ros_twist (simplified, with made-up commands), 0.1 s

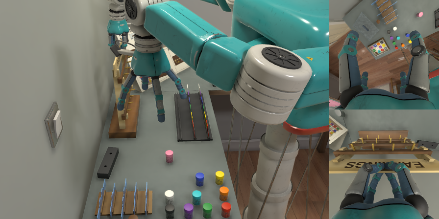R 450 -473 317, 5 0 -100, 87 49 5, 5, tips 0 -8 123, 9 0 123, 0 10 123, -10 0 122. L 456 120 428, 0 0 -100, 1 -100 0, 126, tips 0 73 123, 73 0 123, 0 -73 123, -73 0 123. Base. Camera 593 751 812, -21 -82 -54, -96 27 -3

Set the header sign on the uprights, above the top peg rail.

right_twist: {linear: {x: 0.004, y: -0.001, z: -0.022}, angular: {x: 0.00, y: 0.00, z: 0.00}}
right_gripper: {position: 0.000}
right_thumb: {thumb_x: 0.000, thumb_y: 0.000, thumb_z: 0.000}
right_index: {index_x: 0.000, index_y: 0.000, index_z: 0.000}
right_middle: {middle_x: 0.000, middle_y: 0.000, middle_z: 0.000}
right_ring: {ring_x: 0.000, ring_y: 0.000, ring_z: 0.000}
left_twist: {linear: {x: 0.000, y: 0.000, z: 0.000}, angular: {x: 0.00, y: 0.00, z: 0.00}}
left_gripper: {position: 0.126}
left_thumb: {thumb_x: 0.000, thumb_y: 0.000, thumb_z: 0.000}
left_index: {index_x: 0.000, index_y: 0.000, index_z: 0.000}
left_middle: {middle_x: 0.000, middle_y: 0.000, middle_z: 0.000}
left_ring: {ring_x: 0.000, ring_y: 0.000, ring_z: 0.000}
cmd_vel: {linear: {x: 0.000, y: 0.000}, angular: {z: 0.00}}
